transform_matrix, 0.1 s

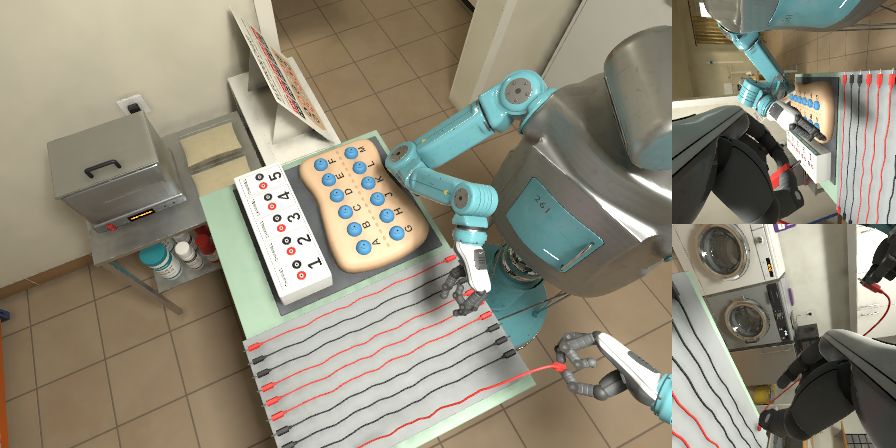R 448 11 1048, 60 8 -79, 16 96 22, 17, tips 15 24 125, 16 69 125, 6 44 74. L 432 199 1192, 63 -35 -69, 48 88 -1, 1, tips 18 -34 106, 19 -56 108, 6 -45 64. Base. Camera 757 87 1896, -22 -39 -89, -83 56 -3
right matrix: -0.781 0.161 0.604 0.448 0.263 0.961 0.083 0.011 -0.567 0.223 -0.793 1.048; gripper: 0.017; thumb: 0.015 0.024 0.125; index: 0.016 0.069 0.125; middle: 0.006 0.044 0.074
left matrix: -0.611 0.478 0.631 0.432 0.322 0.878 -0.353 0.199 -0.723 -0.013 -0.690 1.192; gripper: 0.001; thumb: 0.018 -0.034 0.106; index: 0.019 -0.056 0.108; middle: 0.006 -0.045 0.064
base: 0.000 0.000 0.000

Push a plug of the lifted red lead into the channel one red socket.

right matrix: -0.794 0.111 0.598 0.440 0.182 0.981 0.060 0.046 -0.580 0.157 -0.799 1.040; gripper: 0.018; index: 0.016 0.069 0.126; middle: 0.006 0.044 0.073
left matrix: -0.524 0.487 0.699 0.443 0.282 0.873 -0.397 0.199 -0.804 -0.011 -0.595 1.244; gripper: 0.000; thumb: 0.018 -0.043 0.102; index: 0.021 -0.047 0.103; middle: 0.006 -0.045 0.063
